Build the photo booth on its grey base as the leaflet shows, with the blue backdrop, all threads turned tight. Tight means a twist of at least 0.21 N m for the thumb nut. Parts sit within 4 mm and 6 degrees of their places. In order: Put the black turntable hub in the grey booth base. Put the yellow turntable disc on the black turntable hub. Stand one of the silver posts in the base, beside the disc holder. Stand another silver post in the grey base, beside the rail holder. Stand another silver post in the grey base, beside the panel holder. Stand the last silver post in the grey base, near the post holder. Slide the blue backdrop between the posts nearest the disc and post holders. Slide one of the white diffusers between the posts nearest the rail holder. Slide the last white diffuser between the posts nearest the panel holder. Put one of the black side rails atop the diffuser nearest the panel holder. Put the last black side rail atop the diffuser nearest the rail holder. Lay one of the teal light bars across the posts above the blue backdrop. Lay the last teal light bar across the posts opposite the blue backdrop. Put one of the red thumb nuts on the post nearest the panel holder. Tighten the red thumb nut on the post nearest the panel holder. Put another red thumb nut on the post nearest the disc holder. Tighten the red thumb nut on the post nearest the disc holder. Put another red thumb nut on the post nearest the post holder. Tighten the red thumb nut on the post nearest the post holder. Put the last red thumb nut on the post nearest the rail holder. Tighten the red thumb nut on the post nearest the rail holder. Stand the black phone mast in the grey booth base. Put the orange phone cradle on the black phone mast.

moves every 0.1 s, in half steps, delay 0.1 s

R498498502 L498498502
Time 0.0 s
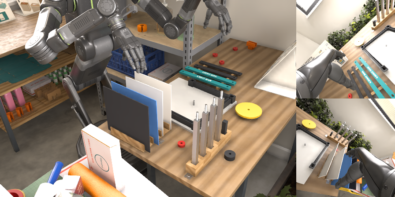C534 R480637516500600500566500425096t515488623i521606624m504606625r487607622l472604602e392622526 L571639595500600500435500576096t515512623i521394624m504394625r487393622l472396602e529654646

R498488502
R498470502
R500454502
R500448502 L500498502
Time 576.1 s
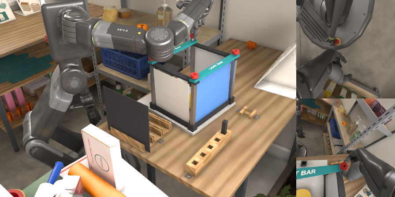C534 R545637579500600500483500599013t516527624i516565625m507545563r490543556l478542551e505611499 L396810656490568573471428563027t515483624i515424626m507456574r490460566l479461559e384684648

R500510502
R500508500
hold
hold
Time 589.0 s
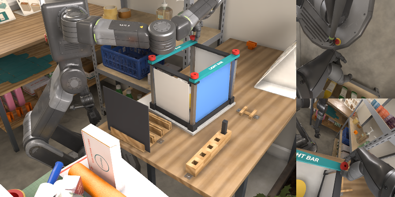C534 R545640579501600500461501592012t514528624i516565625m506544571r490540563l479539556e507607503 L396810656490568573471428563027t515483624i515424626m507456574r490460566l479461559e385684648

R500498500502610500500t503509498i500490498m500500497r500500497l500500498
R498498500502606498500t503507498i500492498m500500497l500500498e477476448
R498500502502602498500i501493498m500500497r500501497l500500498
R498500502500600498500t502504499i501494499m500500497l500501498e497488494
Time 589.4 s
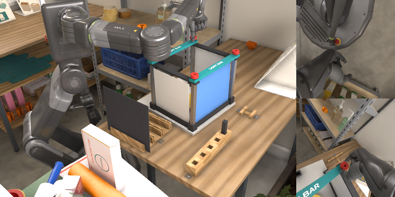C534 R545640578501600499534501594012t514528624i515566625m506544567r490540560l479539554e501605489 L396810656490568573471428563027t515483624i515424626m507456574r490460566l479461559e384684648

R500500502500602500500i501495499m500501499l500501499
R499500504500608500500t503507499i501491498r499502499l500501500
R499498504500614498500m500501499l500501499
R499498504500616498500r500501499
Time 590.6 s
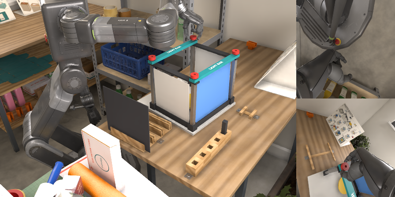C534 R545640579500600499600500504018t515524624i515569625m506545564r490542557l478540552e506601501 L396810656490568573471428563027t515483624i515424626m507456574r490460566l479461559e384684649

R500498500500388500500i500501500m500499505r500500504l500500503
R502498500502392500500m500499507r500499503l501499503
R502498500502396500500m500500506r500500502l500500502
R502498500502398500500m500500502r500500502l500500502
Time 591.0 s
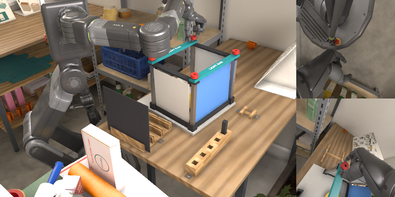C534 R544640578500600498571501571019t515523624i515571625m506544569r490541560l478540555e501603489 L396810656490568573471428563027t515483624i515424626m507456574r490460566l479461559e385683648

R502498502502400500500m500500502r500500502l500500502
R502500502502396500500m500500502r500500502
R502500502500390500500r500500502l501500502
R500500502500386500500r500500502
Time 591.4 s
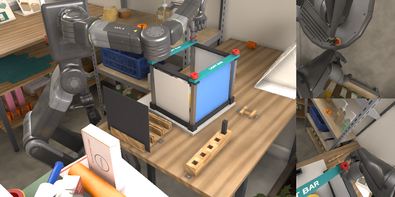C534 R545640578501600499510501600019t515523624i515571625m506543573r490541563l478540557e503607492 L396810656490568573471428563027t515483624i515424626m507456574r490460566l479461559e385683648

R499498504500386500500t500502500i499498500m500500501r500499503l501499502e533494601
R500498502500396500500t500505500i499495500
R500498502498412500500t500502500i500497500l500500501
R500498500498444500500t500505499i501495499m500500499r500500499l500500499
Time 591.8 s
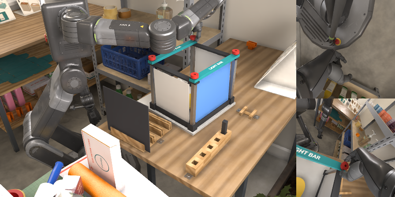C534 R545640579501600501439500579016t515525624i515569626m506543574r490540566l479539559e508607510 L396810656490568573471428563027t515483624i515424626m507456574r490460566l479461559e385683648

Rt501510498i502490498m500500497r500500497l500500498
Rt501514497i502487497l501500497
Rm500500497r500500497
Rm500500497r500500497l501501497
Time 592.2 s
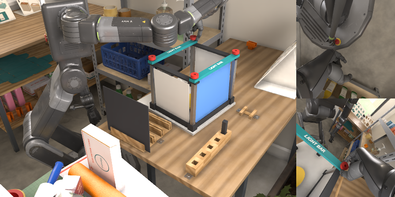C534 R545640579500600501421500562012t516527624i516567625m506543572r490540564l479539558e510606518 L396810656490568573471428563027t515483624i515424626m507456574r490460566l479461559e385683648

Rt500511497i501489497m500500497r500500497
Rt500509498i501491498m500500497r500500497l500500498
R498498500500512500500t500508498m500500497r500500497l500500498
R500500500500528500500t500507498i500492498m500500497l500500498
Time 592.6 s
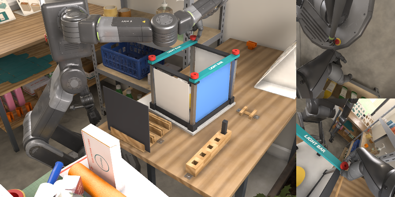C534 R545640579501600500422500562012t516528624i516567625m506543568r490540560l479540555e510606518 L396810656490568573471428563027t515483624i515424626m507456574r490460566l479461559e385683648

R500500500500560500500i500493498m500500497r500501498l500501498e489506434
R500500500500592500500t501507499i500494499m500501498
R500498498500612500500r500502499l500501499
R500498500500472500500i501493498l500501500
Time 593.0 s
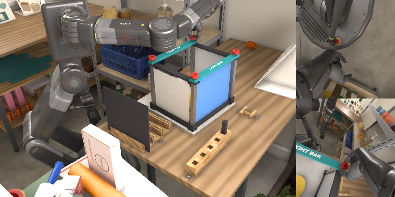C534 R545640579501600499449501586013t515527624i515566625m507544564r490541558l479540552e508607507 L396810656490568573471428563027t515483624i515424626m507456574r490460566l479461559e385683648

Rt502507498
Rt502504499r499501500
hold
Rt499507499
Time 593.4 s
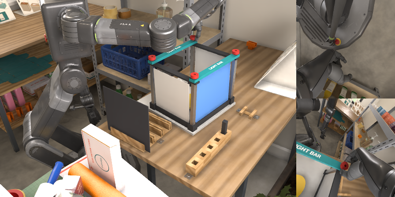C534 R545640579501600500439501579013t517528624i515567625m506544564r490542557l478541552e509607510 L396810656490568573471428563027t515483624i515424626m507456574r490460566l479461559e385683648

Rt499504499i501496499
Rt500501500i500499500
Rt501499500i500501500
Rt501498500i500501500
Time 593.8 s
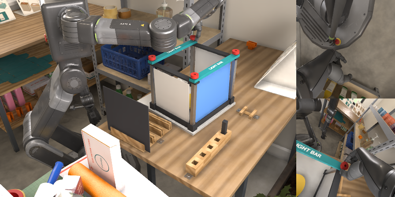C534 R545640579501600500439501579013t517527625i515567625m506544564r490543557l478541552e509607510 L396810656490568573471428563027t515483624i515424626m507456574r490460566l479461559e385683648

Rt500498500i500502500
Rt500497500i500502500
Rt500496500i500502500m500500502r500499501l500499501
Rt499497500m500499505r500498504l500499504
Rt498498500i500501500m500500506r500500504
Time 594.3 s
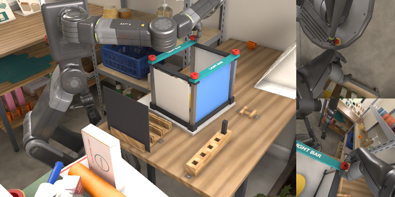C534 R545640579501600499439501579019t517523625i515570625m506544565r490542558l478541553e509607510 L396810656490568573471428563027t515483624i515424626m507456574r490460566l479461559e385683648

Ri500501500m500500506r500499503l500500503
Rm500500505r500500502
Rr500500502l500500502
Rr500500502
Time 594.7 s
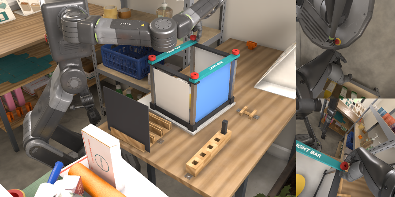C534 R545640579501600499439501579021t515522625i515572625m507544573r490541562l478540556e509607510 L396810656490568573471428563027t515483624i515424626m507456574r490460566l479461559e385683648

Rm500500501r500500502
Rr500500502l501500501
Rt500503500i500499500r500499502l501499502
R500500500502510500500t500506500i500495500
R498500500502526500500
R498500498502556500500i500495500e486506442
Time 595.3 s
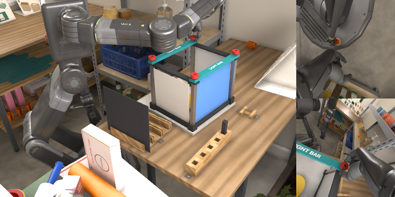C534 R545640579501600500442500582016t515526625i515569625m507543574r490540566l478539560e508607510 L396810656490568573471428563027t515483624i515424626m507456574r490460566l479461559e385683648

R500498498502584500500t500504499i500497499
R500498498502602500500t501509498i501493498m500500498r500501498l501500498
R500498500500608500500t501512497i501489497m500500497r500500497e470486423
R498498502500608500500m500500497r500500497l501500497
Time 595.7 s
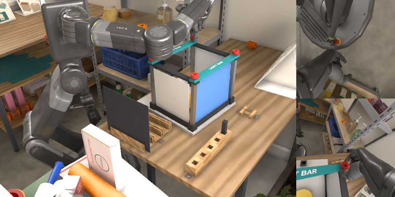C534 R545640578501600500495500600012t515528624i515567625m507543573r490540565l479539559e504608497 L396810656490568573471428563027t515483624i515424626m507456574r490460566l479461559e385683648

R500496502502604500500t502511497i502488497m500500497r500500497
R500496502502600500500m500500497r500500497l501500498
R500498502500480500500t508511497m500500497r500500497l500500498
Rt511511498i500489497m500500497r500500497l500500498
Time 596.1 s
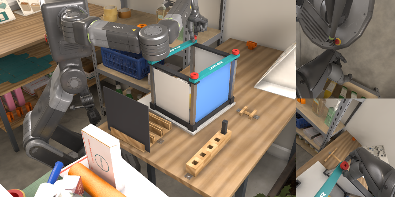C534 R545641578500600499558501582010t507530623i517566625m507544569r490540561l479539556e500604488 L396810656490568573471428563027t515483624i515424626m507456574r490460566l479461559e385683648

Rt513510498m500500497l500500498
Rt508511497m500500497r500501497l500501498
hold
Rt504511498i501490498m500501498l500501498
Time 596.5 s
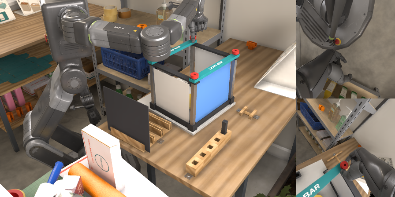C534 R545641578500600499530501595011t514529624i515566625m507544565r490540558l478540553e501605489 L396810656490568573471428563027t515483624i515424626m507456574r490460566l479461559e385683648

Rt503508499i501493499
Rt501502500i500498500m500500501l500500501
Rt500499500i500501500r500500501
hold
Rt501498499i500501499
Rt501498500i500502500
Rt501497500i500503500
Rt502497500i500502500
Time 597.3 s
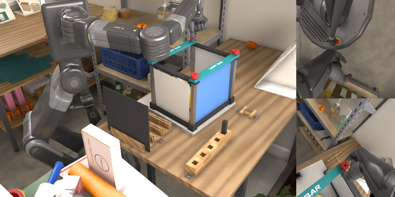C534 R545640578500600499530501595016t513525624i515569625m507544565r490541558l478541553e501605489 L396810656490568573471428563027t515483624i515424626m507456574r490460566l479461559e385683648

Ri501500500
Rt502499500i500499500
Rt502500500
hold
Rt502501500
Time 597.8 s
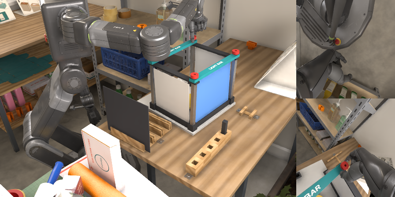C534 R545640578500600499531501595019t514522624i515570625m507544565r490541558l478541553e501605489 L396810656490568573471428563027t515483624i515424626m507456574r490460566l479461559e385683648

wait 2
R500498502500516500500t501503500i500497500m499500509r500499508l501499506
R499496504500534498500t501504500i501496500
R497496504500560498500t501505500r500500506
R497498504500582500500t502501500i500499500e500494500
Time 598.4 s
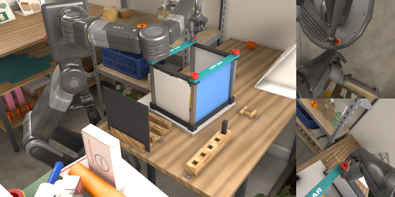C534 R545640578501600499544501590018t513523624i515568625m506543573r490540565l479539559e501605489 L396810656490568573471428563027t515483624i515424626m507456574r490460566l479461559e385683648

R497498506502600500500t503505499i500495499m501500500r500501499
R495498507500610500500t505510498i501490497m500500497r500500497l500500497
R495498509500614498500t507513498i501488497
R494496511500618498500m500500497r500500497
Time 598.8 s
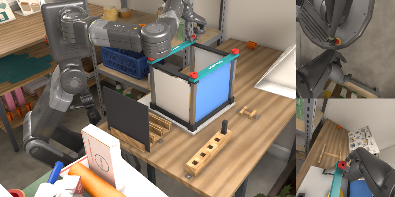C534 R545640577500600499590501543009t509529623i516562624m506544572r490540564l479540557e502603491 L396810656490568573471428563027t515483624i515424626m507456574r490460566l479461559e385683648

R497498508500602498500t506506499i501494499e528488578
R499498508500568498500t506500500i501500500m500500501r500500501l501500501
R499498508500540500500t506494501i499507501m500500502l500500502
R501498508500528500500t506492501i499510501m500500502r500500502l500499502
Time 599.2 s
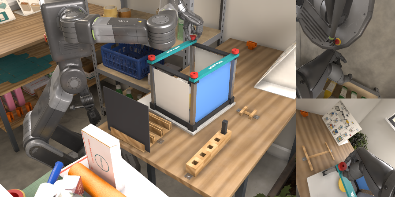C534 R545640578500600499599499485009t509529623i516562624m506544571r490540563l479539557e507601503 L396810656490568573471428563027t515483624i515424626m507456574r490460566l479461559e385683648

R501498508500526500500t507493502i499509501m500500502r500500502l500500502
R501500504498526500500t505496501i500504500m500500502r500500502e506486529
R500500502498506500500t502499500i500501500l500500501e501476508
R500498500498472500500t499501500e493478475
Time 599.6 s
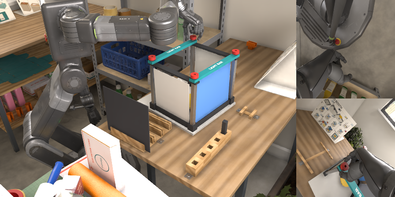C534 R545640579500600499595499468021t516521625i515571625m506544573r490540565l479539559e508601509 L396810656490568573471428563027t515483624i515424626m507456574r490460566l479461559e385683648

R500498498500436502500
R500500498500408502500
R500500498500392502500
R500498498502386500500
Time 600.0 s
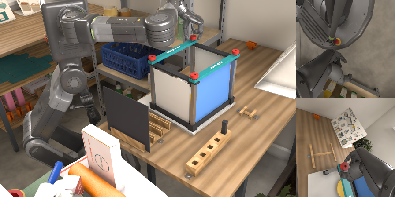C534 R544640579500600498599500514021t516522625i515572625m506544574r490540566l479539559e506599500 L396810656490568573471428563027t515483624i515424626m507456574r490460566l479461559e385683648

R500498498502388500500
R500500500502394500500
R502500500502396500500
R502500500502398500500
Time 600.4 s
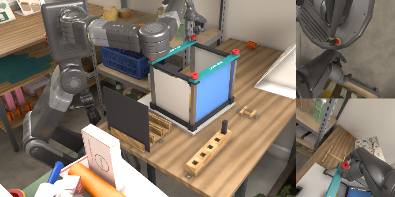C534 R544640579500600498564501577020t515522625i515572625m506544574r490540566l479539559e501603489 L396810656490568573471428563027t515483624i515424626m507456574r490460566l479461559e385683648

R502500500502398500500
R502500502502396500500
R502500502500390500500
R501498504500386500500e533502587
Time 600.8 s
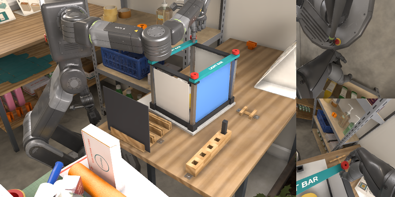C534 R545640578501600499499501600020t515522625i515572625m506544574r490540566l479539559e503607492 L396810656490568573471428563027t515483624i515424626m507456574r490460566l479461559e385683648

R499498504500386500500t500503500
R500498502500400500500i500498500
R498498502500420500500t500507499i500494499m500500499r500500499l500500499
R500498500498472500500t500503500i500496500m500500501r500500501l501500500
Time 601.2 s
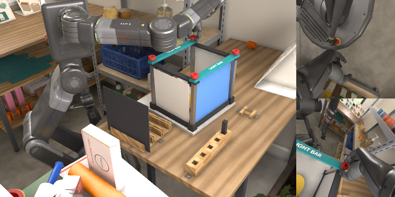C534 R545640579501600501433500574017t515525625i515571625m506544574r490540566l479539559e509607510 L396810656490568573471428563027t515483624i515424626m507456574r490460566l479461559e385683648

R500498500498528500500t500502500i500499500m500500501e495500473
R501500496498576500500t500506498i501495499m500500499r500500499
R499500496500600500500t500511497i501490497m500500497r500500497l500500497
R498500498500612498500t501511497i501489497m500500497e467502397
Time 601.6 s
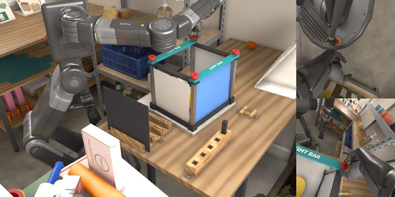C534 R545640579501600499451501587012t515528624i516568625m507544573r490540565l479539559e508607508 L396810656490568573471428563027t515483624i515424626m507456574r490460566l479461559e385683648

R500498500500616498500t502511497i501489497m500500497r500500497
R500496502502612498500m500500497r500500497l501501497
R500498502502604498500m500500497e477476448
R500498502502600498500t503509498i501492498m500500497r500500497l500501498
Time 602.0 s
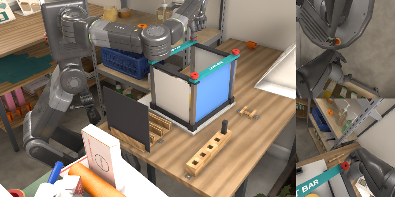C534 R545640579501600499524501597011t514529624i516567625m507544569r491540561l479540555e502606492 L396810656490568573471428563027t515483624i515424626m507456574r490460566l479461559e385683647

R500498502502600500500t503507499i501493499m500500497r500500497l500500498e497488494
R500498502502604500500t503503500i500497500m500500497l500500498
R499498504500608500500t502505499i500495499m500501498r499501499l500501499
R499498504500612498500t502506498i500493498m500501498
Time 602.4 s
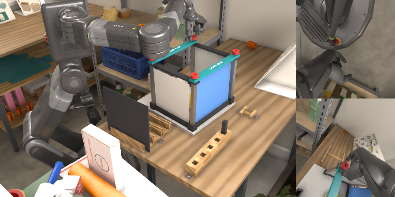C534 R544640578500600499580500560012t514529624i516568625m507544565r491540558l479540553e501603489 L396810656490568573471428563027t515483624i515424626m507456574r490460566l479461559e385683648

R501500504500614500500t503508498i501492498r500501499l500501499
R502498502500610500500t502505499i501495499e529482583
R502498502498596500500t500501500i500499500m500500501r500499500l500499500
R500498500498562500500t500499500i500501500
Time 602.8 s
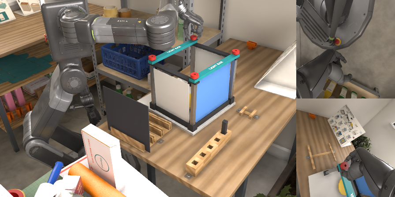C534 R545640579500600500599500489013t515528624i516567625m507545564r490541557l479541552e506601501 L396810656490568573471428563027t515483624i515424626m507456574r490460566l479461559e385683648

R500498500498506500500t500499500i500502500
R500500498498454502500t501498500i500503500
R500500498498414502500t501498500i500503500e479504429
R498500498500394502500i500501500
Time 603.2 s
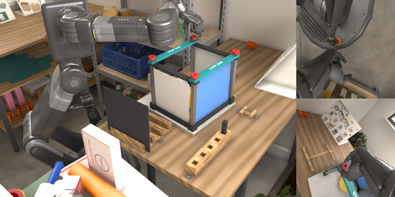C534 R545640579500600499600500492016t515526624i516570625m507545565r490540558l478540552e507600505 L396810656490568573471428563027t515483624i515424626m507456574r490460566l479461559e385683648

R498498498500386500500t500498500m500499501r500500501l501500501
R500498500502386500500t500498500
R502498500502392500500t500498500m500499502r500500502l500500502e479510457
R502498500502396500500m500500502
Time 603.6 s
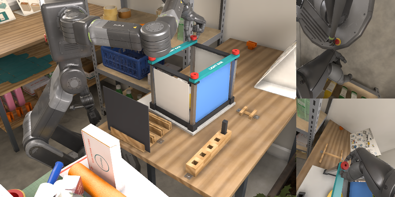C534 R544640579500600498578501563018t515524624i516570625m507544566r490540559l479540553e502603491 L396810656490568573471428563027t515483624i515424626m507456574r490460566l479461559e385684648

R502498502502400500500m500500504r500500502l500499502
R502500502502400500500i499501500m500500504r500500502l501499502
R502500502502398500500r500500502l501499502
R500500502500390500500m500500503r500500502
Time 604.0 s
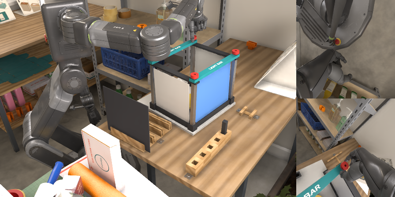C534 R545640578501600499521501598019t515523624i515571625m507543570r490540562l479539556e501605490 L396810656490568573471428563027t515483624i515424626m507456574r490460566l479461559e384684648

R500498502500386500500r500500502l500500502
R500500502500384500500m499500503r500501504l500500503e533494599
R500500502500394500500t500504500i500496500r500501503
R500498502498412500500
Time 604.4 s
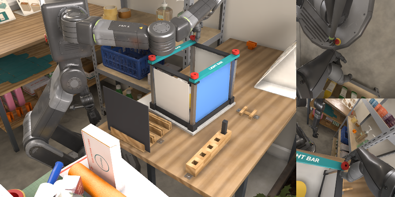C534 R545640578501600501447500585019t515523624i515572625m506543573r490540565l479539559e507608504 L396810656490568573471428563027t515483624i515424626m507456574r490460566l479461559e384684648

R500498502498442500500t500504500i500496500
Rt500501500i500498500
R500498498498494500500t500505499i501495499m500500499r500500499l500500499
Rt500508498i501492498m500500497r500500497l501500497
